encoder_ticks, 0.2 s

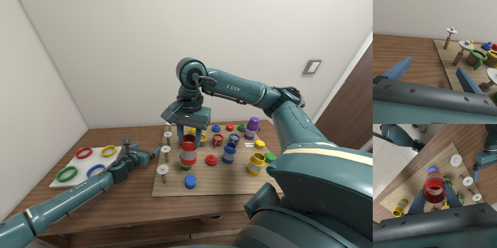R joints 91 60 -68 125 -76 108 -55, 346 -231 1062, 0 1 -100, 84 55 0, 45. L joints 65 7 -94 69 -10 -16 -97, 596 -154 879, 63 -72 -31, -75 -66 -1, 110. Torso joints 386. Base. Head -35 34. Camera 102 -51 1333, 68 -47 -56, -57 -82 0
3079,2727,1280,3474,1187,3278,1420,45,2788,2133,974,2837,1936,1861,944,110,386,0,0,2048,1652,2434

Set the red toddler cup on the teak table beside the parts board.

3135,2637,1191,3354,1153,3241,1385,35,2785,2132,976,2835,1932,1862,943,110,387,0,0,2048,1653,2434
